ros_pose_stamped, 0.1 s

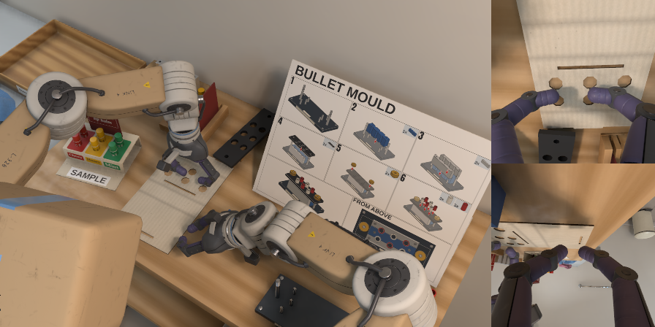R 373 110 59, -4 74 -67, -100 -6 0, 12, tips 0 -15 146, 0 14 147. L 506 206 24, 0 0 -100, -7 100 0, 30, tips 0 24 130, 0 -23 130. Base. Camera -45 -341 1009, 51 37 -77, 56 -83 -3
right_pose: {position: {x: 0.3735, y: 0.1103, z: 0.0585}, orientation: {x: -0.665, y: 0.627, z: 0.295, w: 0.279}}
right_gripper: {position: 0.0122}
right_thumb: {thumb_x: 0.0000, thumb_y: -0.0147, thumb_z: 0.1462}
right_index: {index_x: 0.0000, index_y: 0.0141, index_z: 0.1466}
left_pose: {position: {x: 0.5056, y: 0.2065, z: 0.0236}, orientation: {x: -0.033, y: 0.999, z: 0.000, w: 0.002}}
left_gripper: {position: 0.0304}
left_thumb: {thumb_x: 0.0000, thumb_y: 0.0240, thumb_z: 0.1304}
left_index: {index_x: 0.0000, index_y: -0.0230, index_z: 0.1303}
base: {forward: 0.0000, left: 0.0000, turn_left: 0.000}

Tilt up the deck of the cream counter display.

right_pose: {position: {x: 0.3734, y: 0.1105, z: 0.0586}, orientation: {x: -0.665, y: 0.627, z: 0.295, w: 0.279}}
right_gripper: {position: 0.0125}
right_index: {index_x: 0.0000, index_y: 0.0136, index_z: 0.1472}
left_pose: {position: {x: 0.5052, y: 0.2066, z: 0.0203}, orientation: {x: -0.033, y: 0.999, z: 0.000, w: 0.002}}
left_gripper: {position: 0.0303}
left_index: {index_x: 0.0000, index_y: -0.0229, index_z: 0.1303}
base: {forward: 0.0000, left: -0.0001, turn_left: 0.000}
